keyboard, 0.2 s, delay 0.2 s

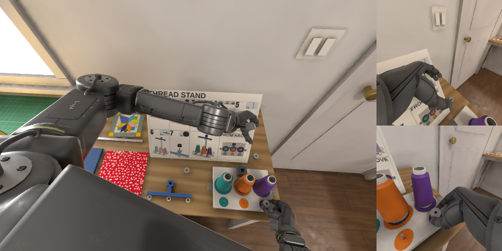R 282 665 110, -34 78 52, 85 1 53, 11, tips 13 23 104, 13 55 106, 6 37 57, -9 35 51, -18 34 46. L 208 477 295, 58 78 -24, -39 0 -92, 55, tips 12 -5 105, 20 -73 105, 6 -73 105, -8 -34 56, -18 -33 50. Base. Head 23 56. Camera 706, 0 83 56, 100 0 0

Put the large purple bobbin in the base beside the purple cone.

R> a1 f5 x11 L> x1
